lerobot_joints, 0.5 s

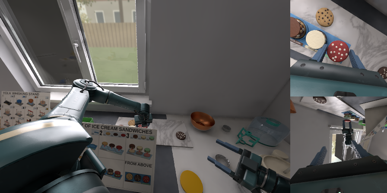R joints 59 47 -84 97 -15 27 59, 476 -24 210, 19 97 -16, -94 14 -30, 80. L joints 91 60 -121 100 -118 63 102, 478 384 88, 23 26 -94, 76 -65 1, 69. Torso joints 463. Base. Head 39 30. Camera 100 57 616, 67 54 -50, 63 -78 0
{"right_j1.pos": 58.8, "right_j2.pos": 47.0, "right_j3.pos": -84.1, "right_j4.pos": 97.4, "right_j5.pos": -15.4, "right_j6.pos": 26.6, "right_j7.pos": 58.6, "right_grip.pos": 73, "left_j1.pos": 91.1, "left_j2.pos": 59.8, "left_j3.pos": -120.6, "left_j4.pos": 100.1, "left_j5.pos": -118.1, "left_j6.pos": 62.5, "left_j7.pos": 101.9, "left_grip.pos": 63, "t1.pos": 463.2, "forward.pos": 0.0, "left.pos": 0.0, "turn_left.pos": 0.0, "pan.pos": 39.0, "tilt.pos": 29.9}

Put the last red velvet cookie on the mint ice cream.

{"right_j1.pos": 58.8, "right_j2.pos": 47.1, "right_j3.pos": -84.1, "right_j4.pos": 97.4, "right_j5.pos": -15.4, "right_j6.pos": 26.6, "right_j7.pos": 58.6, "right_grip.pos": 73, "left_j1.pos": 88.4, "left_j2.pos": 58.1, "left_j3.pos": -120.7, "left_j4.pos": 98.0, "left_j5.pos": -119.4, "left_j6.pos": 60.6, "left_j7.pos": 103.4, "left_grip.pos": 73, "t1.pos": 463.2, "forward.pos": 0.0, "left.pos": 0.0, "turn_left.pos": 0.0, "pan.pos": 38.9, "tilt.pos": 29.9}
